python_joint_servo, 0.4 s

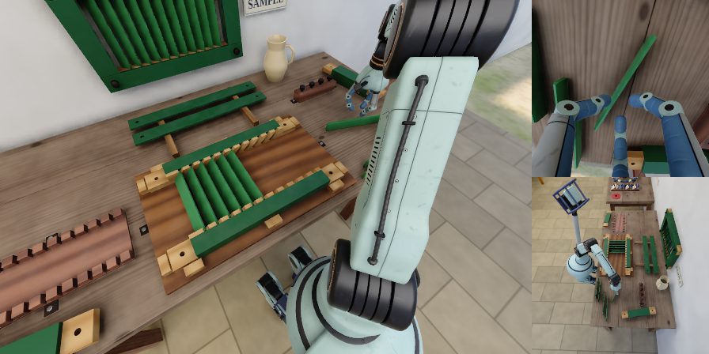R joints 56 28 78 9 68 -34, 311 -458 69, 0 0 -100, 91 -41 0, 31, tips 0 -24 146, 20 11 146, -20 12 146. Torso joints 194. Base. Head -37 56. Camera 34 168 517, 45 -33 -83, -60 -80 0
arm.servo_j([0.977, 0.484, 1.364, 0.159, 1.192, -0.602])
arm.gripper.move(0.031)
arm.move_thumb(0.000, -0.024, 0.146)
arm.move_index(0.020, 0.011, 0.146)
arm.move_middle(-0.020, 0.012, 0.146)
torso.move(0.194)
base.move(0.000, 0.000, 0.000)
head.move(-0.641, 0.981)

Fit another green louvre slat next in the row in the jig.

arm.servo_j([0.971, 0.503, 1.401, 0.163, 1.136, -0.605])
arm.move_thumb(0.000, -0.024, 0.147)
arm.move_index(0.021, 0.012, 0.147)
arm.move_middle(-0.021, 0.012, 0.147)
head.move(-0.639, 0.981)
